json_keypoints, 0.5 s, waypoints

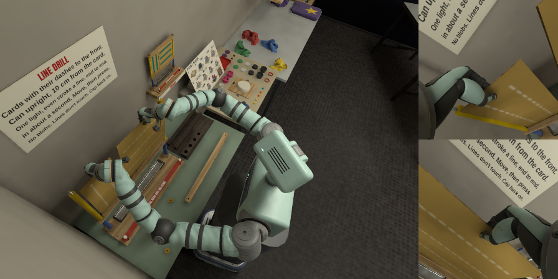R 594 -91 612, 23 7 -97, 95 -21 21, 0, tips 13 34 104, 18 43 106, 4 44 105. L 662 192 573, 18 3 -98, -98 3 -17, 0, tips 13 -33 104, 18 -41 105, 4 -44 105. Base. Camera 191 441 1481, 9 -54 -84, -94 -32 10
{"right": {"points": [566.7, -99.6, 728.8, 584.5, -89.3, 610.1, 603.6, -93.6, 614.3], "thumb": [13.3, 34.0, 103.9], "index": [18.0, 43.0, 105.7], "middle": [3.5, 43.9, 105.0]}, "left": {"points": [641.1, 188.2, 691.3, 652.2, 192.1, 571.5, 671.9, 191.6, 574.9], "thumb": [13.0, -32.6, 103.7], "index": [17.8, -40.9, 105.1], "middle": [3.9, -43.6, 105.3]}, "base": [0.0, 0.0, 0.000]}

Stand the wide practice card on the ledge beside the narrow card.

{"right": {"points": [566.8, -101.0, 729.3, 584.6, -90.6, 610.7, 603.7, -94.7, 614.9], "thumb": [17.6, 62.4, 88.8], "index": [15.2, 21.0, 93.7], "middle": [4.1, 33.3, 98.5]}, "left": {"points": [640.0, 185.8, 691.9, 651.2, 189.9, 572.0, 670.9, 189.3, 575.5], "thumb": [22.6, -64.6, 84.6], "index": [14.6, -18.1, 91.5], "middle": [4.2, -32.5, 99.0]}, "base": [0.0, 0.2, 0.000]}
